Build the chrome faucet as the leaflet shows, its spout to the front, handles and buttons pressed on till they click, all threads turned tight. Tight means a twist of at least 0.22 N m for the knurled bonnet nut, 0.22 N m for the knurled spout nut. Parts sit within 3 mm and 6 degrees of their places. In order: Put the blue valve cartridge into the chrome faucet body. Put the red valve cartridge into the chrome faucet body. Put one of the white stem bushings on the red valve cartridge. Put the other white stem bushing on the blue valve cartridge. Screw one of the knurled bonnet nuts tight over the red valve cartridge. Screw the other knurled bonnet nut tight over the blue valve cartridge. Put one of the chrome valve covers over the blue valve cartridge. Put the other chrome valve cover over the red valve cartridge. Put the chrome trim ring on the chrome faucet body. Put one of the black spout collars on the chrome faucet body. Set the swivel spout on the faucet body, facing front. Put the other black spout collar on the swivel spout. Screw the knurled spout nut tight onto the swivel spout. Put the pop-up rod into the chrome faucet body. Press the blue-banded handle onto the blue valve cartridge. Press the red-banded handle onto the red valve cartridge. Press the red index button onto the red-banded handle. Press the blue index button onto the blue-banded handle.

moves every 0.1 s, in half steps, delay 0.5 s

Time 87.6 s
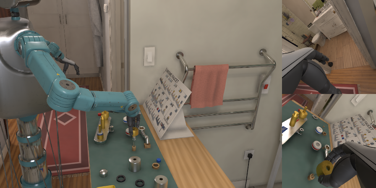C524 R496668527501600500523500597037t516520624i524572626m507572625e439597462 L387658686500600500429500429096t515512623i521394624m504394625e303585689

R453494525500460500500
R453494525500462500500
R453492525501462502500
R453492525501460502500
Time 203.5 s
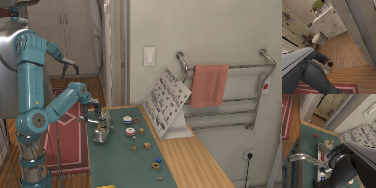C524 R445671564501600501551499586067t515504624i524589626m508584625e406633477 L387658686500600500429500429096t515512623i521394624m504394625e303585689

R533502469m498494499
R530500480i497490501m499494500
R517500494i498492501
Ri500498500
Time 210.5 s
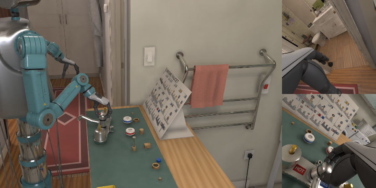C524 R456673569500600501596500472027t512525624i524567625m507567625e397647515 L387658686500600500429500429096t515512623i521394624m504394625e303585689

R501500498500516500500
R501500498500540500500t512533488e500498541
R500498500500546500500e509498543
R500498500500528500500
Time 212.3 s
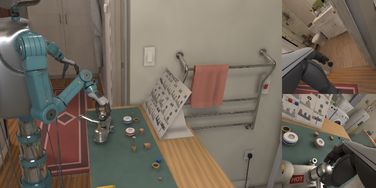C524 R456672568500600500581500441032t511522624i525569625m507570625e397646525 L387658686500600500429500429096t515512623i521394624m504394625e303585689

R570492426497468497500i500501500
R575498423499466496500
R575502423499464498500t500501500e533486405
R575502423499464496500e533478403
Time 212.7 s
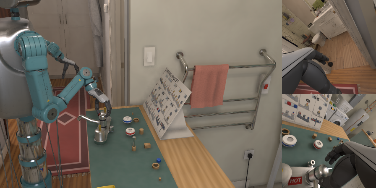C524 R458666568500600500582500443048t514514624i524577625m507578625e400646525 L387658686500600500429500429096t515512623i521394624m504394625e303585689

R575506423499466496500e525472405
R573510423499466496500e520466410
R574514425499466496500e519462414
R570518428501468496500
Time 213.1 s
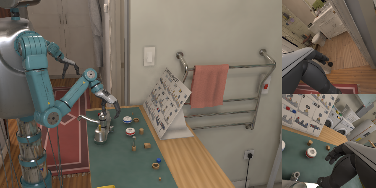C524 R472665553502600499593498463048t515515624i524578625m506578625e406645507 L387658686500600500429500429096t515512623i521394624m504394625e303585689

R557516440501472498500
R540512456501480498500
R523506477499490498500
hold
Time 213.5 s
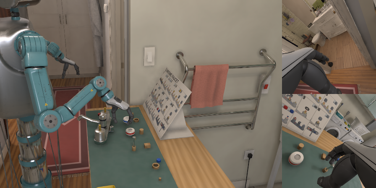C524 R488666536504600499599496488048t515515624i524578625m506578625e412638488 L387658686500600500429500429096t515512623i521394624m504394625e303585689

R500500500
hold
hold
hold
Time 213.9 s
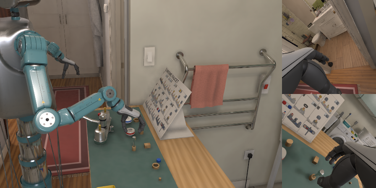C524 R499669525506600500600494505048t515515624i524578625m506578625e414633479 L387658686500600500429500429096t515512623i521394624m504394625e303585689

R498516501t500503500i500497500m500497500
R499530502t500505500i500495500m500495500
R498536501t500505500i500495500m500495500
R500532500t500504500i500495500m500495500
R500526500t500504500i500495500m500495500
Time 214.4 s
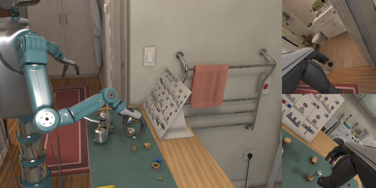C524 R499669525506600500600494506048t515515624i524578625m506578625e414633479 L387658686500600500429500429096t515512623i521394624m504394625e304585689

R500520500t500504500
R500510500t500499500i500499500m500499500
R500504500t500506499i499496499m500497499
Rt500502500i500499500m500499500
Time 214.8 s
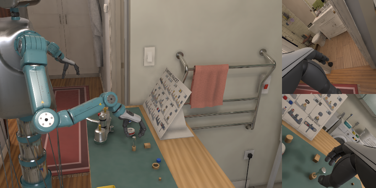C524 R499676525506600500600494506037t515520624i524573625m506573625e412634480 L387658686500600500429500429096t515512623i521394624m504394625e304585689

Rt500505499i500498499m500498499
Rt501509498i499496499m500496499
Rt500503500i500496500m500496500
Ri500498501
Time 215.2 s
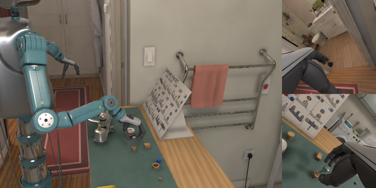C524 R499678525506600500600494506031t515523624i524569625m506569625e412634481 L387658686500600500429500429096t515512623i521394624m504394625e304585689

Rt499500501i501499501m500497501
Rt499502501i500497501m500496501
Rt500503500i500495500m500496500
Rt500504500i500494500m500495500
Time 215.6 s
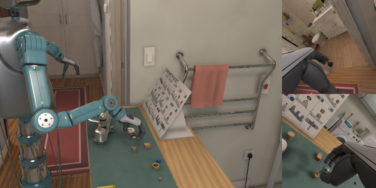C524 R499678525506600500600494506019t516531623i523565624m506565624e412634481 L387658686500600500429500429096t515512623i521394624m504394625e304585689

Rt500504500i500494500m500495500
Rt500504500i500494500m500495500
Rt500499500i500494500m500499500
Rt500503499i499498499m500498499
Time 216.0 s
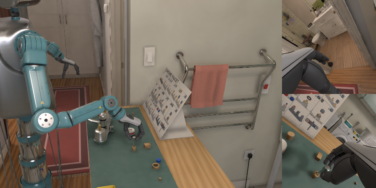C524 R499678525506600500600494506015t515531624i524562626m506561626e412634481 L387658686500600500429500429096t515512623i521394624m504394625e304585689

Rt501508498i499498498m500497498
Rt501510497
R500486500i499497499
R499462502t500507498
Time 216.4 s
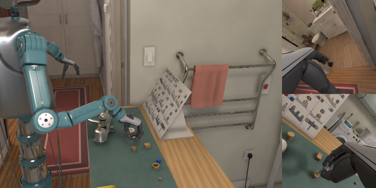C524 R499678525506600500600494506009t515532625i524556626m506557626e412634481 L387658686500600500429500429096t515512623i521394624m504394625e304585689

R491446515500494500500m500496498
R474446536500482500500
R461456556500472500500
R450468569500466500500
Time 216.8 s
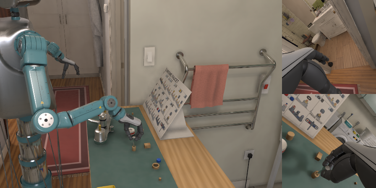C524 R499678525506600500600494506008t516534624i524557625m506557625e412634481 L387658686500600500429500429096t515512623i521394624m504394625e304585689

R445478576501464502500
R442482579501462502500e512496499
R444484580500462500500t500508498i499496498e515498502
R442490579500462500500i499495498m500496498
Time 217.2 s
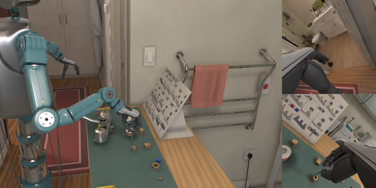C524 R494667532507600501598493517008t515534624i524557626m506557625e414632479 L387658686500600500429500429096t515512623i521394624m504394625e304585689

R444494579501462502500t501509497m500495498
R444496579502462501500
R452498568502466501500t501510497
R460500554500474500500m499495498
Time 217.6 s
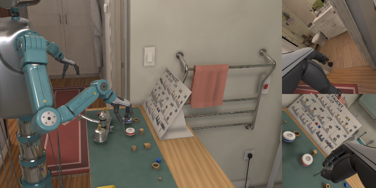C524 R483663548506600502590494542008t515534624i524557626m506557625e416632479 L387658686500600500429500429096t515512623i521394624m504394625e304585689

R476500535500484500500
R490500517
hold
hold
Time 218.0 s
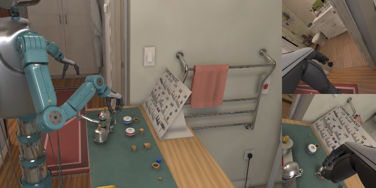C524 R471662564505600504576494565008t516534624i524556625m507557625e419633483 L387658686500600500429500429096t515512623i521394624m504394625e304585689

R499500498t500506499i499497499m500497499
R499502498
R500520500
R500538500498498499500t500507498i500497499
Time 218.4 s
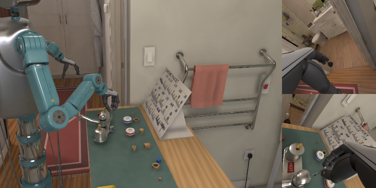C524 R468662569505600504571494570007t516534624i524556625m506557625e420634485 L387658686500600500429500429096t515512623i521394624m504394625e304585689

R498542501
R500534500498500499500
R500530500
R500530500
R500530500
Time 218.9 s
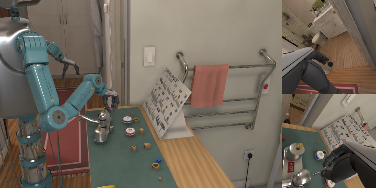C524 R468665568505600504571494570008t515534624i523557625m506557625e419635485 L387658686500600500429500429096t515512623i521394624m504394625e304585689

R500526500
R500514500
Rt500507498m500496498
R500500500i499496499
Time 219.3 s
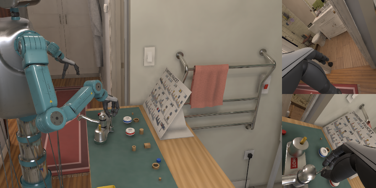C524 R468672568505600502571495570008t515534624i524556625m506557626e416636485 L387658686500600500429500429096t515512623i521394624m504394625e304585689

Rt500508498
hold
Rt500504499i499498499m500498499
R500498500t500500499i500501500m500499500
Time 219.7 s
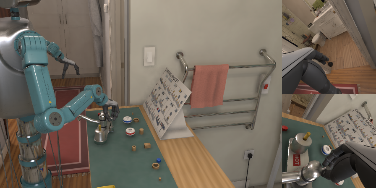C524 R468676568505600502571495570008t515534624i524556625m506557625e415636486 L387658686500600500429500429096t515512623i521394624m504394625e304585689

Rt500499500m500501500
Rt500499500i500502500m500502500
Rt500498500i500502500m500503500
Rt500497500i500503500m500503500
Rt500492500i500510500m500509500
Rt500488500i500514500m500513500
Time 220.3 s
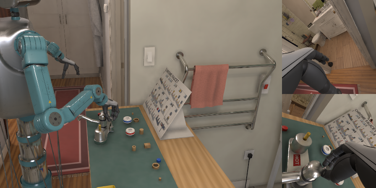C524 R468676568505600502571495570010t515532624i524557626m506558626e415636486 L387658686500600500429500429096t515512623i521394624m504394625e304585689

R500486500t500484500i500517500m500517500
R500460500t500483500i500518500m500518500
R509450510500494500500t500489500
R524458529499486502500
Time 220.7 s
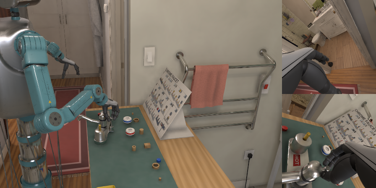C524 R468676568505600502571495570018t515529624i524562626m506563626e415636486 L387658686500600500429500429096t515512623i521394624m504394625e304585689

R541484547499476502500
R556514564497468505500t500499500
R562540573497464505500
R562552573497464505500
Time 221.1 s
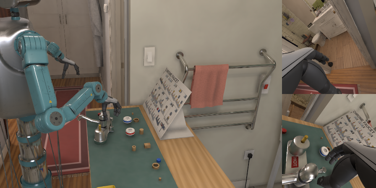C524 R468670569506600503570494571057t515511625i524583626m506583626e418635486 L387658686500600500429500429096t515512623i521394624m504394625e304585689

R553552563499468502500
R542544549501474502500
R527530532500484500500
hold
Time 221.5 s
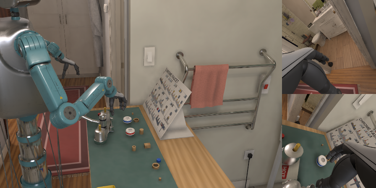C524 R479671581502600501554498584061t515509624i524585626m506585626e432633497 L387658686500600500429500429096t515512623i521394624m504394625e304585689

R503504503
hold
R500500500
R500502500
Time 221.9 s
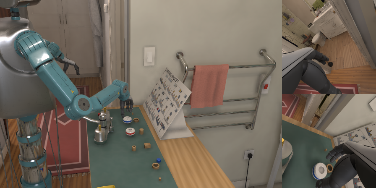C524 R488680592500600500537500593061t515509624i524585626m506585626e441631509 L387658686500600500429500429096t515512623i521394624m504394625e304585689

R500516500
R500530500
R500534500
R500532500
R498526501
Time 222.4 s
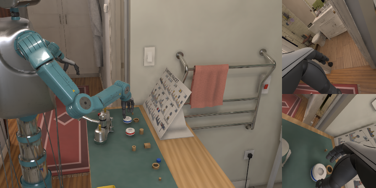C524 R488681592501600500537500593061t515509624i524585626m506585626e441631510 L387658686500600500429500429096t515512623i521394624m504394625e304585689

R498520501
R500512500
hold
hold
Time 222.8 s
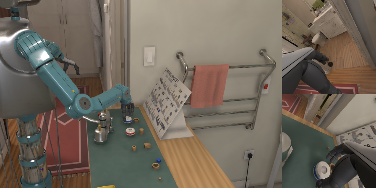C524 R488687592500600500537500593061t515509624i524585626m506585626e440632511 L387658686500600500429500429096t515512623i521394624m504394625e304585689

hold
Rt500505500i500496500m500495500
hold
Ri500496500m500495500
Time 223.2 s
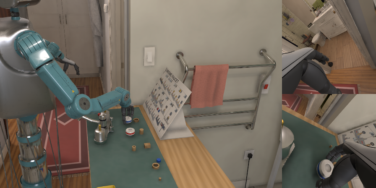C524 R488690592501600500537500593061t515509624i524585626m506585626e439632512 L387658686500600500429500429096t515512623i521394624m504394625e304585689

Rt500504500i500495500m500495500
Rt500504500i500495500m500494500
Rt500504500i500495500m500494500
Rt500504500i500494500m500494500
Rt500504500i500494500m500499500
Rt500499500i500494500
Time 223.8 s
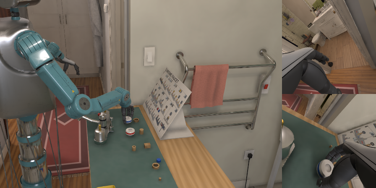C524 R488690592501600500537500593052t515513624i524581626m506580626e439632512 L387658686500600500429500429096t515512623i521394624m504394625e304585689

Rt500504499i499498499m500497499
Rt501509499i499497499m500495499
Rt501512498i499497499m500495498
R497488497m500496499
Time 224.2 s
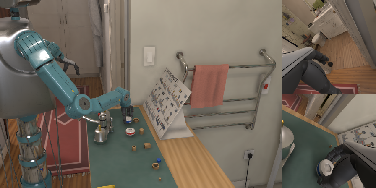C524 R488690592501600500537500593043t515516625i524574626m506574626e439632512 L387658686500600500429500429096t515512623i521394624m504394625e304585689

R494466493i499495499m500495499
R486446477
R471438452501502502500
R460436434501504502500
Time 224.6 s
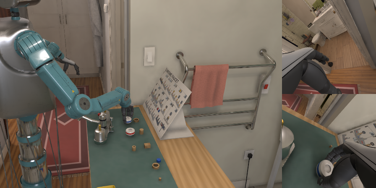C524 R488690592501600500537500593042t515516624i524573625m506573625e439632512 L387658686500600500429500429096t515512623i521394624m504394625e304585689

R455436429500506500500
R454440427500506500500
R452448426
R450458420499504502500
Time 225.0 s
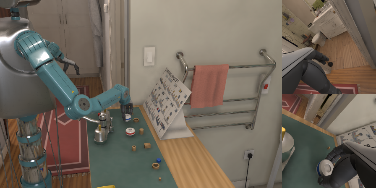C524 R486682589501600500537500593041t515517624i524574625m506573626e439631504 L387658686500600500429500429096t515512623i521394624m504394625e304585689

R447468417499506502500e460462411
R446476413500506500500
R446480413500506500500
R452482426
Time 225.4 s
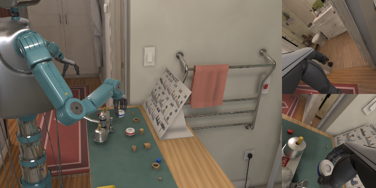C524 R477669574501600501541499591041t515517624i524573625m506573626e434627485 L387658686500600500429500429096t515512623i521394624m504394625e303585689

R463486444499504502500
R476492463
hold
R497500497
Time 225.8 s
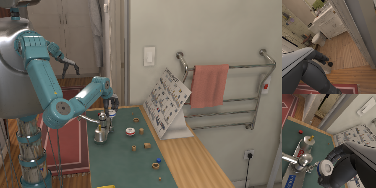C524 R466663556501600501544499590041t515517624i524573625m506573626e425616466 L387658686500600500429500429096t515512623i521394624m504394625e303585689

hold
hold
hold
hold
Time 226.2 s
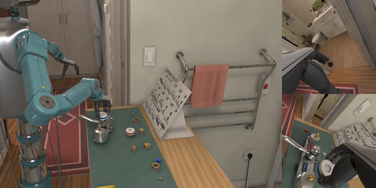C524 R459660546500600500546500589041t515517624i524573625m506573626e419609458 L387658686500600500429500429096t515512623i521394624m504394625e303585689

R499500498
Rt499510499i500495499m500494498
R499500498
hold
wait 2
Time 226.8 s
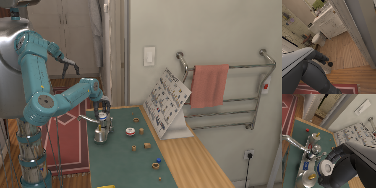C524 R459660546500600500546500589041t515517624i524573625m506573626e419609458 L387658686500600500429500429096t515512623i521394624m504394625e304585689

R492510494
R483520490501500502500
R486522493
R495518497
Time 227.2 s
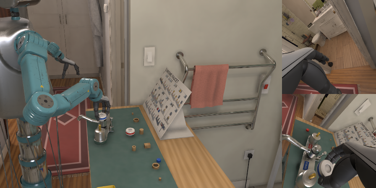C524 R459660545500600500546500589041t514517624i524573625m506573625e419609458 L387658686500600500429500429096t515512623i521394624m504394625e304585689

R500518500
R500518500t502510499m500495499
R500522500
R500526500
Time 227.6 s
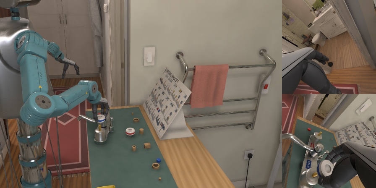C524 R456664544499600500546500589041t514517624i524573625m506573625e417609457 L387658686500600500429500429096t515512623i521394624m504394625e304585689

R500524500
R500520500
R500512500
hold
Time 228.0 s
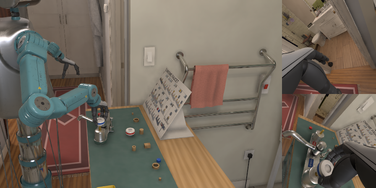C524 R456668544499600500546500589041t515517624i524573625m506573625e416611457 L387658686500600500429500429096t515512623i521394624m504394625e304585689

hold
hold
R500502500t500505500i500498500m500498500
R500500500t499500500i500501500m500500501
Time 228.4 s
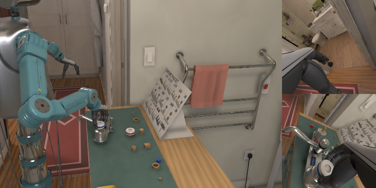C524 R456672544499600500546500589041t515516624i524573625m506572625e415612458 L387658686500600500429500429096t515512623i521394624m504394625e304585689

Rt500499500m500501500
Rt500499500i500502500m500502500
Rt500498500i500502500m500503499
R500498500t500497500i500503500m500503500
R500482500t500493500i500509500m500510500
R501468502t500495500i500509500
R508468516
R517478533
R520490538
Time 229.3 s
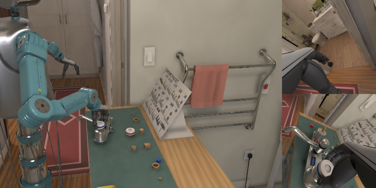C524 R456672544499600500546500589046t515514625i524575625m506575625e415612458 L387658686500600500429500429096t515512623i521394624m504394625e304585689

R519498534
R512508522
R504516509502500499500
R500522500
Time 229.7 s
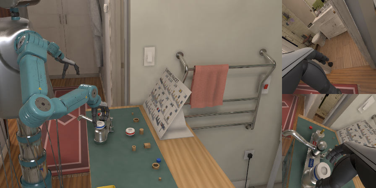C524 R457666546499600500546500589061t515508625i524584625m506584625e419613460 L387658686500600500429500429096t515512623i521394624m504394625e304585689

R498524499
R499526498t500501500
R499534498
R499534496t500504500
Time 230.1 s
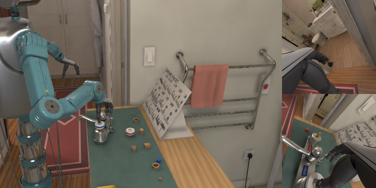C524 R461666552499600500546500589061t515508625i524585625m506584625e421617464 L387658686500600500429500429096t515512623i521394624m504394625e304585689

Rt500506500
hold
Rt500507501
Rt500507501
